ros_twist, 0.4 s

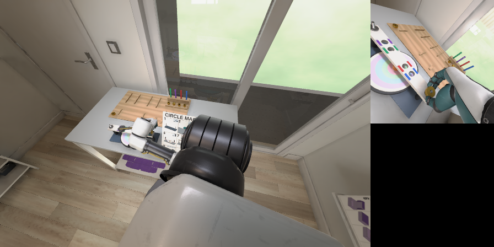R 376 -367 916, 1 1 -100, 49 -87 0, 21, tips 14 28 124, 25 63 125, 7 65 125, -10 40 60, -21 39 54. Base. Head -67 53. Camera 19 -73 1549, 23 -55 -80, -92 -39 0

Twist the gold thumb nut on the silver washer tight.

twist: {linear: {x: 0.001, y: -0.001, z: -0.001}, angular: {x: 0.00, y: -0.01, z: -0.78}}
gripper: {position: 0.006}
thumb: {thumb_x: 0.000, thumb_y: 0.000, thumb_z: 0.000}
index: {index_x: 0.000, index_y: 0.000, index_z: 0.000}
middle: {middle_x: 0.000, middle_y: 0.000, middle_z: 0.000}
ring: {ring_x: 0.000, ring_y: 0.003, ring_z: -0.006}
little: {little_x: -0.001, little_y: 0.003, little_z: -0.002}
cmd_vel: {linear: {x: 0.000, y: 0.000}, angular: {z: 0.000}}
head: {pan: 0.00, tilt: 0.00}
